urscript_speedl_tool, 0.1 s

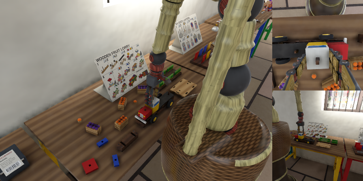R 125 739 860, 0 100 0, -64 0 -77, 57. Base. Camera 871, 3 62 79, 100 -4 0

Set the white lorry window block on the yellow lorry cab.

speedl(in_tool([0.000, 0.000, 0.000, 0.00, 0.00, 0.00]), a=5)
rq_move(124)
set_base([0.000, 0.000, 0.00])
